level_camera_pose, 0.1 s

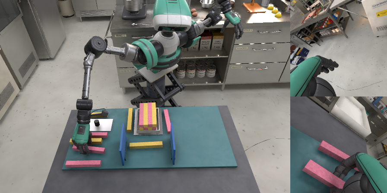R -319 901 651, 0 100 0, -18 0 -98, 18, tips 15 29 125, 24 62 126, 6 62 125, -10 40 66, -21 39 59. L 508 683 1340, 0 100 0, -66 0 75, 96, tips 15 12 123, 21 -106 124, 4 -106 125, -13 -107 122, -28 -104 102. Base. Camera 933, -3 66 75, 100 5 0
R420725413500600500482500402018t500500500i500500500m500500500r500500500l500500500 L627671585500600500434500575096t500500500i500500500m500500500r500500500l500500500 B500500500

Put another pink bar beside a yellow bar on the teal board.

R420722413500600500483500401001t501512496i499494498m500495498r500500497l501501497
